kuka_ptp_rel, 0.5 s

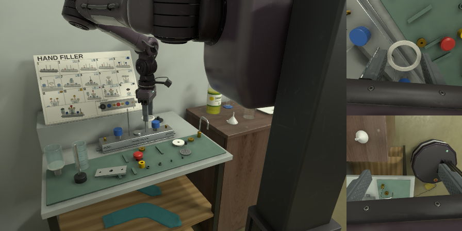R joints 152 58 -147 115 -78 26 -151, 420 -332 362, -1 0 -100, -96 -26 1, 110. L joints 95 40 -118 96 -65 2 26, 486 205 154, 0 0 -100, -88 48 0, 55. Torso joints 842. Camera -404 382 531, 88 -28 -39, -31 -95 1

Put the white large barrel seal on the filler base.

R: PTP_REL {A1 0.20, A2 -0.15, A3 0.11, A4 -0.18, A5 -0.24, A6 0.33, A7 -0.14}
L: PTP_REL {A1 2.95, A2 -3.53, A3 -1.42, A4 -14.22, A5 -1.64, A6 8.24, A7 -9.82}
L: GRIP(49.7)
SET_torso({t1 -2.5})
